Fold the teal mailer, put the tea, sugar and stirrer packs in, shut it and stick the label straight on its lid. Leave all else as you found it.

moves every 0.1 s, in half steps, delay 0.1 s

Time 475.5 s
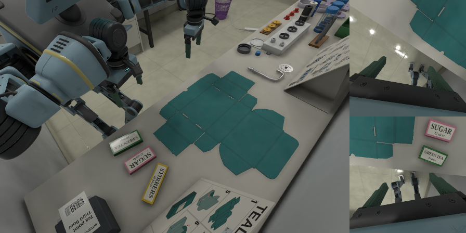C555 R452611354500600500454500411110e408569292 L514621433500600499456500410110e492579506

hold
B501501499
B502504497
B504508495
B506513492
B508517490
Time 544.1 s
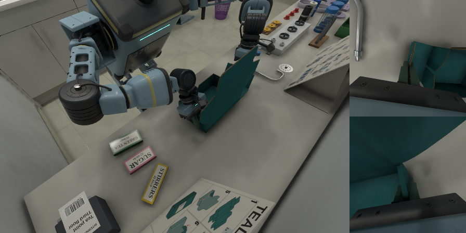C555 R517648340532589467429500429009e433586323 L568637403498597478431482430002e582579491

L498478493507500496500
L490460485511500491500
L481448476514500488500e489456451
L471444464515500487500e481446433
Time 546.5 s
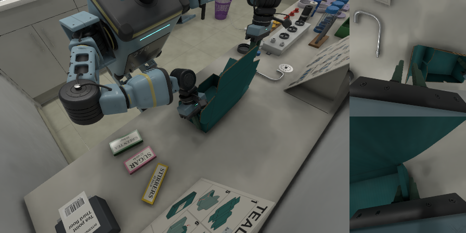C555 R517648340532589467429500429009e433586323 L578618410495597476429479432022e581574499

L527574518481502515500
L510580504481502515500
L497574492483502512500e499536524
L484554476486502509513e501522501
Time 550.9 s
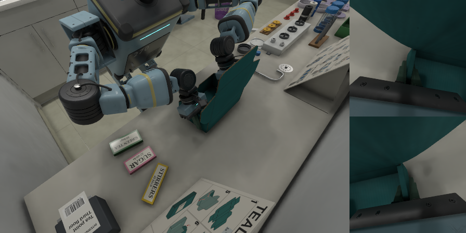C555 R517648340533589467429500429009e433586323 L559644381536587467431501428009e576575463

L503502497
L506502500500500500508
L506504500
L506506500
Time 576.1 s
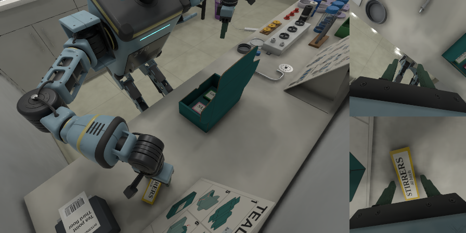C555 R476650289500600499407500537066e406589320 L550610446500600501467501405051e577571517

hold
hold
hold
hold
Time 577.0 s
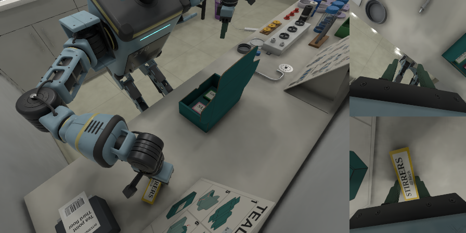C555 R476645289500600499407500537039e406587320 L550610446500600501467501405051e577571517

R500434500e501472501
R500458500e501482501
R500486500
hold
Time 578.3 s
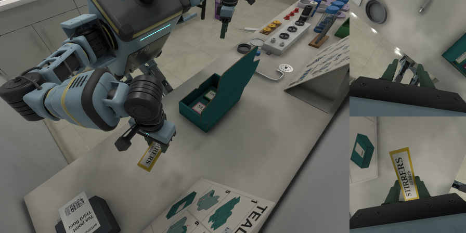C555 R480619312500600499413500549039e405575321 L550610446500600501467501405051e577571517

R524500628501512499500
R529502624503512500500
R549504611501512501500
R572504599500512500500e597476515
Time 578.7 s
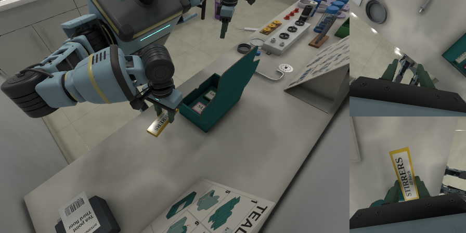C555 R486619338500600499418500557039e415572321 L550610446500600501467501405051e577571517

R591502587501512499500
R601500577501512499500
R604502574501512499500
R605504572501512499500
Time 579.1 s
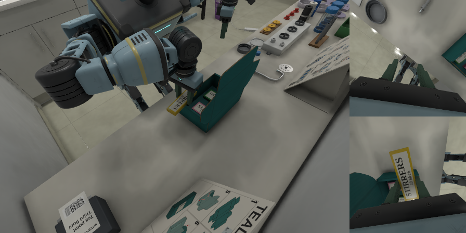C555 R506619356499600500423500564039e439569328 L550610446500600501467501405051e577571517

R604506571499512499500e606492557
R595510566499510499500e596492561
R568526548500508497500e566506544
R537542525e536520520
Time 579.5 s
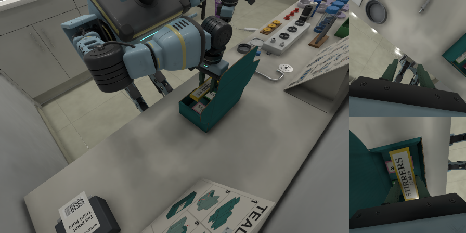C555 R527621371499600500429500570039e459569339 L551610446500600501467501405051e577571517

R516532507e514518505
R504512501500500500500
hold
hold
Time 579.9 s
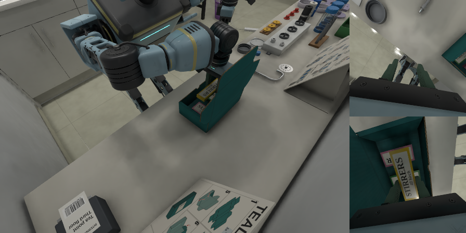C555 R530627372500600500430500571039e461571340 L550610446500600501467501405051e577571517

R499526499
R500554500
R500570500
R500566500
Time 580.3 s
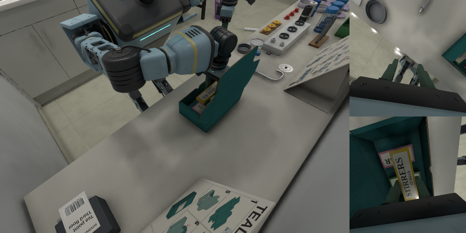C555 R530634372499600500430500571039e462576339 L550610446500600501467501405051e577571517

R500556500
R500540500501500499515
R500522500
hold
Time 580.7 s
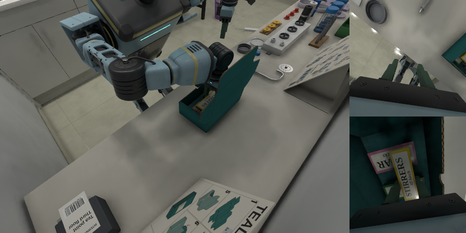C555 R530645372500600500430500571050e462581339 L550610446500600501467501405051e577571517

hold
hold
hold
R500466500 L511492474500484500500
R499432499 L524484443500466500500
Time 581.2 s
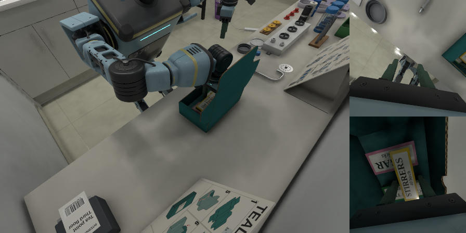C555 R530643372500600500430500571054e462580339 L551610444500600500472500404051e577570515

R494402492 L535476414500448500500
R483392483499500501500 L541470399500436500493e503460412
R460398464 L544464390501430499500
R435416446500500500495e430454466 L545458389500428497500
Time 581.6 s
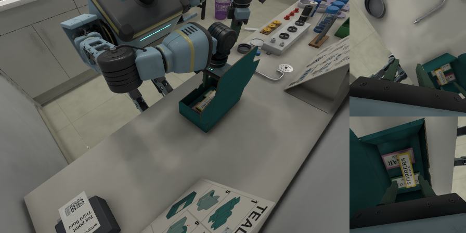C555 R526621369500600499430500571054e456569337 L560603424499600501516502401044e578563496

R418430433 L541450390500428497500
R413436429 L537440392497428497500
R416440426 L535446390497438497500
R423438424500500503494 L537460394499452499496
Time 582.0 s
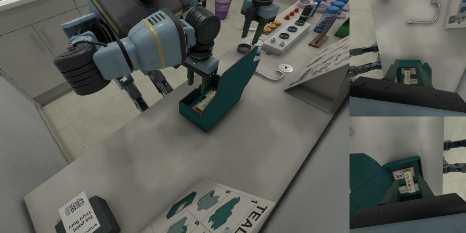C555 R508607354501600500430501571049e436563328 L568592401500600501562501421044e573555475

R448432415 L532484409499470499500e464484410
R481430407e470474502 L527500431
R520438406 L516504463
R550454415 L508504488499500499500
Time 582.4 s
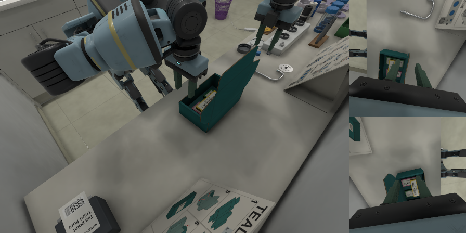C555 R502592335500600500430500571043e429559328 L573590386500600501572501430040e567553460

R564482439 L503502500
R561504465499500499497
R539510482499500499500
hold
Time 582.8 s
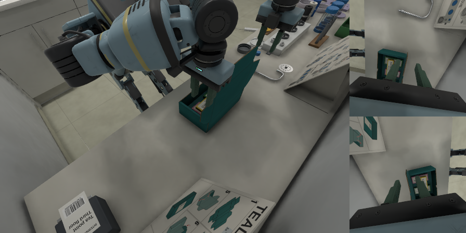C555 R513591325500600500430499571040e441559332 L573591386500600501572500431040e567553460

hold
hold
hold
hold
R506518506 L496518496
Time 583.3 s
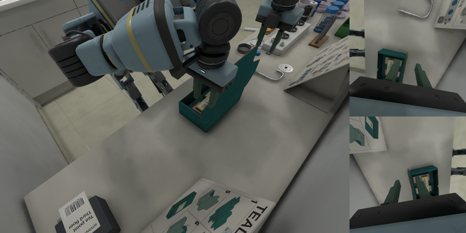C555 R513591325500600500430500571040e441559332 L573591386500600500572500430040e567553460

R510538510500500500491 L491536492500500500491
R512552508 L491552492
R509554505500500500486 L494556492500500500486
R504548504 L494548494
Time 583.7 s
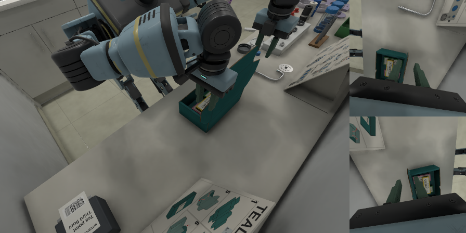C555 R515599327500600500430500571026e441564330 L572599384500600501572500431026e569558459

R502538504500500500474 L494536497500500500474
R500520503 L499520499
R500506500
hold
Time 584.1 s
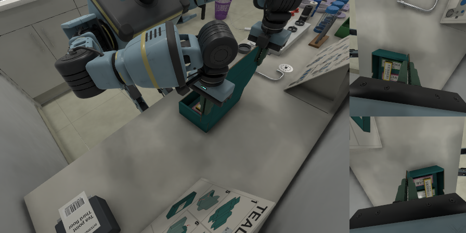C555 R516605327500600500430500571003e441566329 L571605383500600501572500431002e570560459

R500500500500502500500 L501500501500496500500
R496502504500516500500 L496502504500484500500
R492502509500532500500 L490502510500468500500
R488502516500552500500e486490498 L483502512500448500500
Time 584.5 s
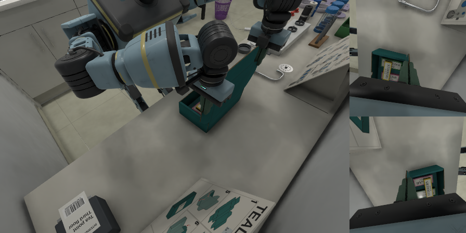C555 R515605328500600500435500576002e440566329 L570605384500600501577500437002e570559460

R486502523499568499500e483486498 L476502513500432500500
R489502529499578499500e487488499 L471502511500422500500
R492502531500582500500e493488502 L468502508501418499500
R498502534500584500500e496486504 L468502502501416499500
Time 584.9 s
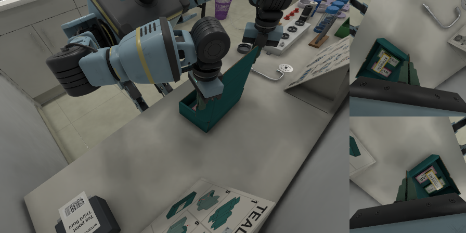C555 R513605333500600499481501598002e437563329 L565605387500600500598500483002e570556463

R504502534500586500500e502484507 L466502498500416500500
R506504534499586499500 L464504494499414499500
R509504534497584497500 L466504490497416497500e491492489
R511506532496576493500 L469506489494424494500e500508492
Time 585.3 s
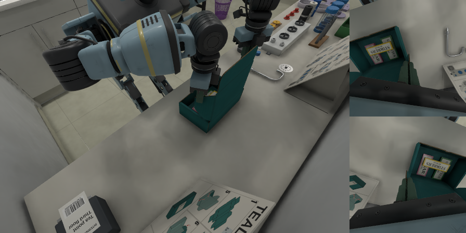C555 R513606341501600499542501591002e438559330 L557605386502600499590499544002e567552462

R508508530491566489500 L470508491490434493500e504510498
R499512527487548482500 L472514501483452489500e513516510
R491518524482528478500 L475518509478474482500e518516522
R482524524477512472500e464508485 L475524518475488477500e520520528
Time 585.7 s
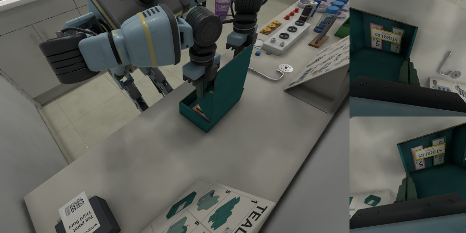C555 R514607347510599490576499565002e434556331 L551607385511599491564500577002e570555464

R478528523472504471500e467516482 L476528522472496474500e518516528
R476532519470502471500 L479534522471500470500
R478534518470500471500 L479536522471500470500
R481534517471500472500 L481536520472500471500e507516501
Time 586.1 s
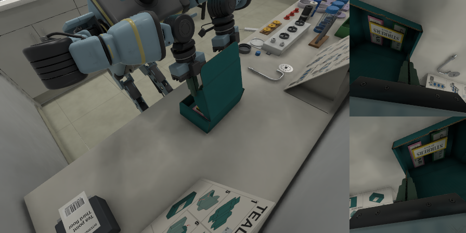C555 R510613352531590468577496563002e428558328 L546613389532590470562504578002e572557469

R483532515474500475500 L483534517477500475500e510530490
R488530510477500478500 L490532513480500478500
R492526509481502482500 L492528509481500482500
R494516506490502490500 L494516506490498490500
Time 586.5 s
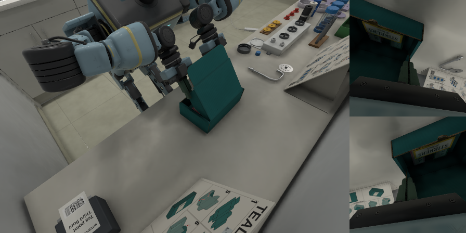C555 R506620355547574453576494565002e430560327 L543620392548575454564506577002e573562466

hold
hold
L500502500501500501518
hold
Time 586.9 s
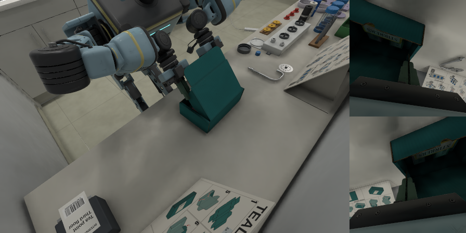C555 R506621356549572450576493565002e431561327 L543621393551572452564506577002e573562465

hold
L500500500
L497498503501500501500
L485496516513506504500
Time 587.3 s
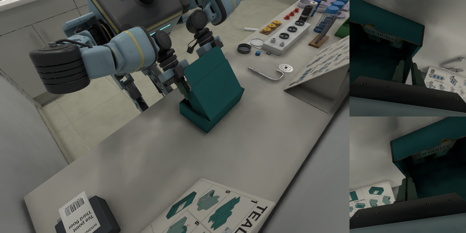C555 R506621356549572450576494565002e431561327 L543621393550572453564506577020e573562465

L475496532524512509500
L486506550529510519500
L507516562530502529500
L536514573532500533500e525518593
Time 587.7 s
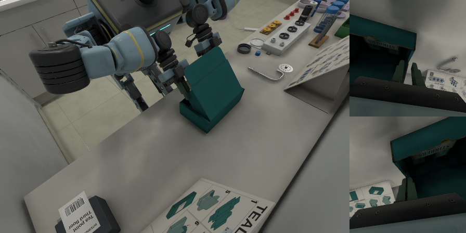C555 R506621355549572450576494565002e431561327 L539622401540584463568500573020e576562473

L556500572530500532514e522518607
R500502500500500500500 L555462552525500526500e508504582
L546424524520500519525e500492544
L534400502516502515500
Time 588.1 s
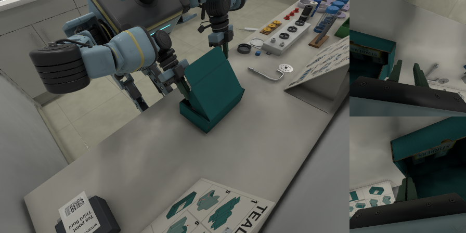C555 R506621356549572450576494565002e431561327 L550618414520596482568500574041e578563491

L525392488513502512514
L508400469512500508500
L490418449510500507505
L464452427507500507500
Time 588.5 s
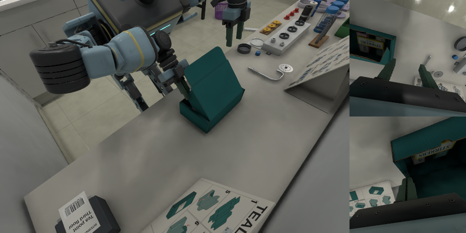C555 R506621356549572450576494565002e431561327 L553596410511599491569499573066e575556483

L443484412504500504500e465470400
L430504408503500503500e461478399
L427508411503500503503e457486401
L425512423
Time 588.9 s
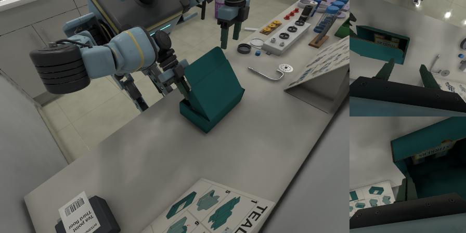C555 R506621356549572450576494565002e431561327 L541592392507600494569499573070e566551461

L422518437
L435520461
L456520483
L479514496
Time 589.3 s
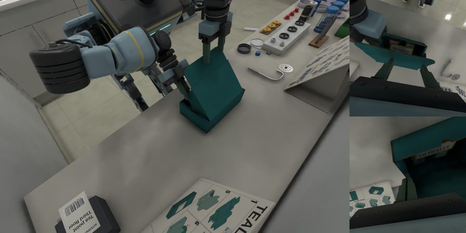C555 R506621356549572450576494565002e431561327 L526596380507600495569499573070e559551449

L493506499
hold
hold
R501500499503500500518
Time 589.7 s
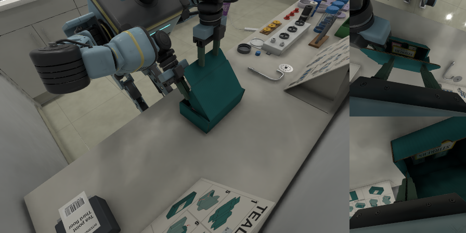C555 R506621356549571450576494565002e431561327 L524597380507600495569499573070e559551449

hold
R500500500500502500500
hold
R497500503500498503500
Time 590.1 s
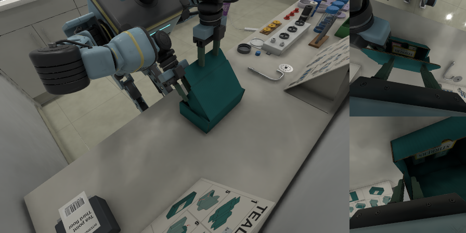C555 R506621355548572450576493564020e431561327 L524597380507600495569499573070e559551449

R486498512505492513500
R468496519509486525500e477496495
R449506510518488531500e456518483
R438516490528496532500
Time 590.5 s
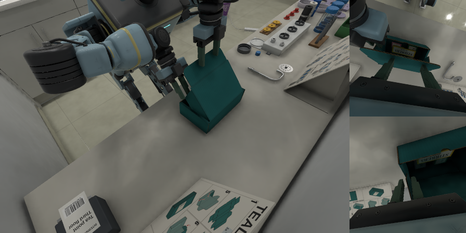C555 R500621358540582459572500570020e426562326 L525597380507600495569499573070e559551449

R431516462532500533500
R435508438532500533514
R468496420532500533500
R508482414530500532529
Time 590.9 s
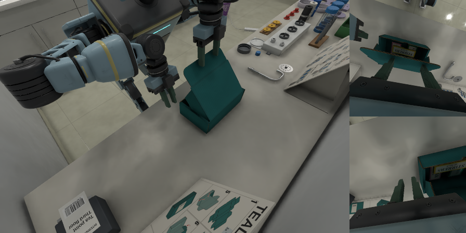C555 R487623346519596481571500570034e409568322 L524597380507600495569499573070e559551449

R539474416528498529500e538492503
R553472424525498526519
R561474442523500525500
R564480462523500525500
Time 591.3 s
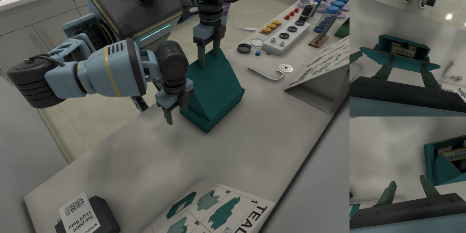C555 R497617330499600501571500571067e422567324 L524597380507600495569499573070e559551449

R566486480522498524515
R569492503520500522500
R573496522520500522500
R573500542517500519503
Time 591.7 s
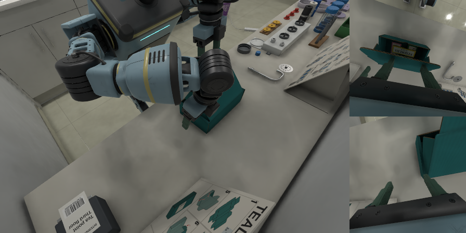C555 R512615330482597518570500571082e447569331 L524597380507600495569499573070e559551449

R574504565513500515500
R570506580507500510500
R562508586503500506500
R542512578503502503500
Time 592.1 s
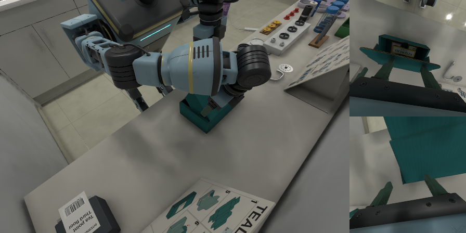C555 R527616345473593525570501571085e466572344 L525597380507600495569499573070e559551449

R513518562
R492520540 L494506503501500501500
R488518519 L486518512503500503500
R490518510501500501500 L481534520504500504500
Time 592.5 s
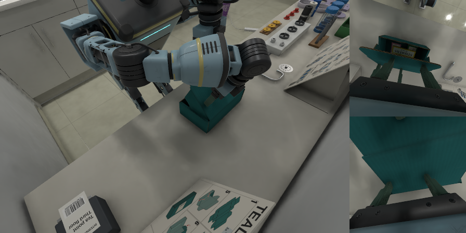C555 R528620355473593526571500571085e466573343 L523598381506600496569499572070e560552449

R493522507503500503500 L475548526506500506500
R493526507504500504500 L471560528506500506500
R493528504506500506500 L472568526507500507500e513524498
R494526503506500506500 L478572523506500506500
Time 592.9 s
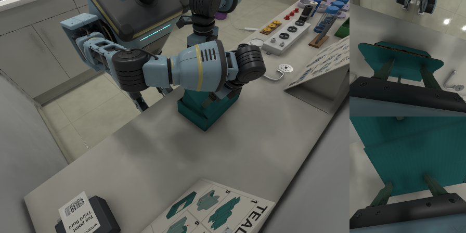C555 R526625356471591529571500571085e466577342 L518610387502600500569499572070e562556449

R497524503506500506500 L482574519
R499522504504500504500 L482574519
R497524503 L479574522
R499524501 L481564520
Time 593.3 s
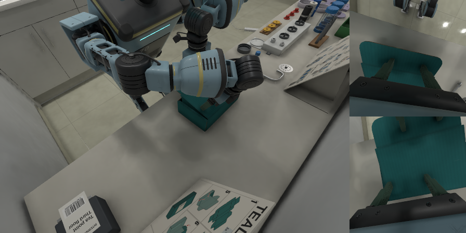C555 R526629357468589532571500571084e467579342 L513626391501600501569499573070e564563447

R500522500 L483546515
R500516500 L490534507
R500518500 L500536500501500501500
R500518500500500503500 L508540494
